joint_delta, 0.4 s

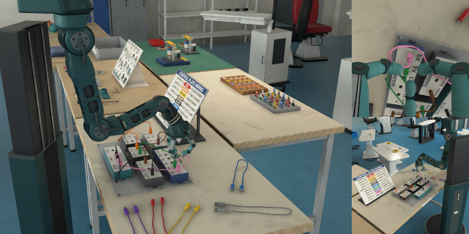R joints -37 3 106 -15 -72 -158, 395 207 943, 0 0 -100, -96 -27 0, 28, tips 0 -23 137, 19 11 137, -19 11 136. Torso joints 828. Base. Camera 681 -1324 1744, -18 91 -37, 98 19 0

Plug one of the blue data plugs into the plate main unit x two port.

R547458607441503730499t500501500i500500500m500500500
